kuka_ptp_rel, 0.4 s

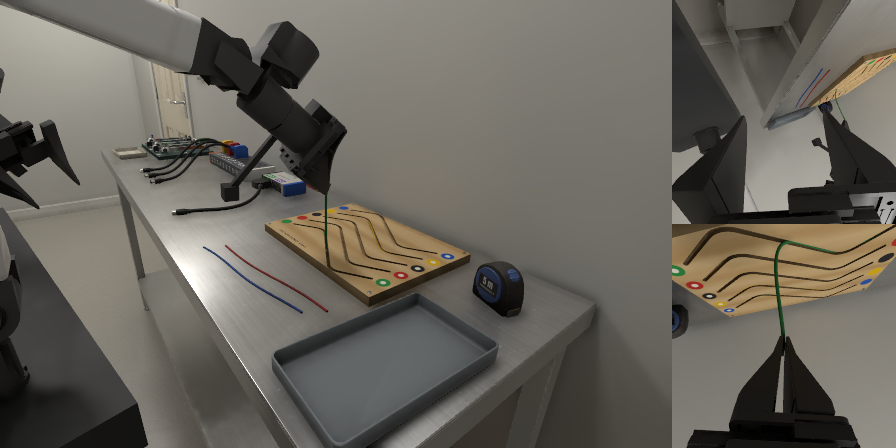R joints -11 4 106 19 88 17, 506 -366 148, 76 -12 -64, 34 91 25, 3. L joints 63 -30 141 18 91 -25, 216 39 115, 37 -69 -62, 92 18 35, 75. Camera 93 -775 319, 69 62 -38, 68 -74 2

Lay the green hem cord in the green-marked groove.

R: PTP_REL {A1 -1.45, A2 -0.66, A3 3.64, A4 -2.59, A5 0.00, A6 0.67}
R: GRIP(2.4)
